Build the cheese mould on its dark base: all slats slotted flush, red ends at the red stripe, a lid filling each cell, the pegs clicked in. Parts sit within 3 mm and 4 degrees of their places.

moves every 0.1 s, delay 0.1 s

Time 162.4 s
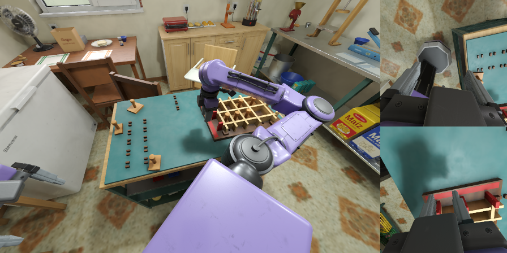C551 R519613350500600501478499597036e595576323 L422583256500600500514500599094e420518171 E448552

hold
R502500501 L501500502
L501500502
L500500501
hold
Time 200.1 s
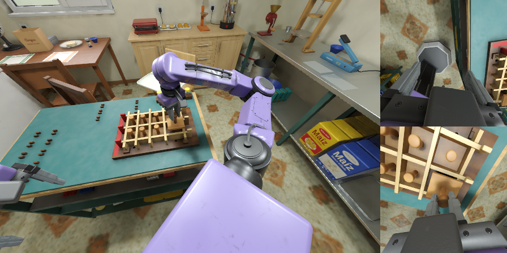C551 R482608344500600500575500567023e562577350 L422583256500600500514500599094e419518172 E448552

R499502500
hold
hold
R500502500503500498500
R500504499506500496500
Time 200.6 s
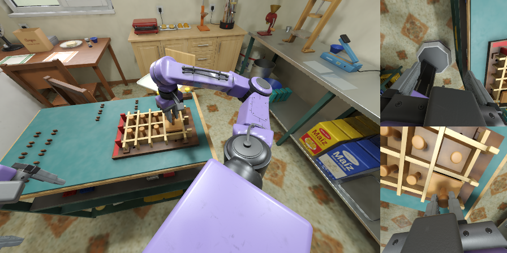C551 R481609343499600500575500567023e562577350 L422583256500600500514500599094e419518172 E448552

R499506499
R499506499
R498504498
R498503496
R499503497497500502500
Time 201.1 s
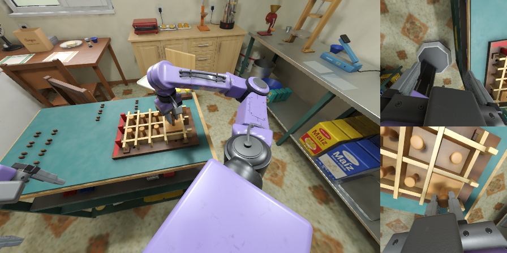C551 R481611343503600506575494566023e560577350 L422583256500600500514500599094e419518172 E448552

R500504500495500503500
R501503502495500503500
R501502502
hold
hold
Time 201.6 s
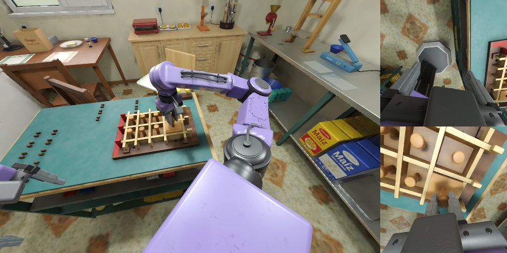C551 R481612343500600501575499567023e562577350 L422583256500600500514500599094e419518172 E448552

hold
R500508500
R501517501
R501524501
R501526501
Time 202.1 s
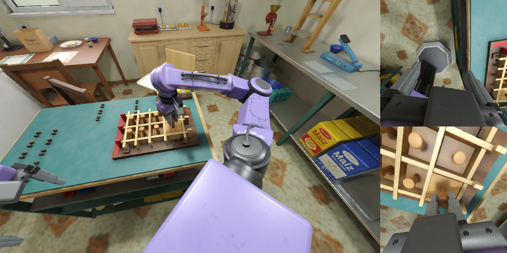C551 R481616343500600501575499566023e563578349 L422583256500600500514500599094e419518172 E448552

R500522500
R500517500500500500514
hold
hold
R500502500
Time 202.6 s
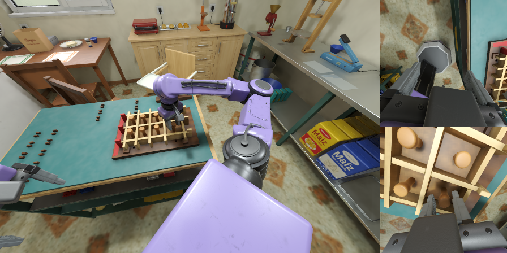C551 R481622344500600501575499567037e564578349 L422583256500600500514500599094e419518172 E448552

hold
hold
hold
R500483500
R498468504500500500512
R493459516500499500500
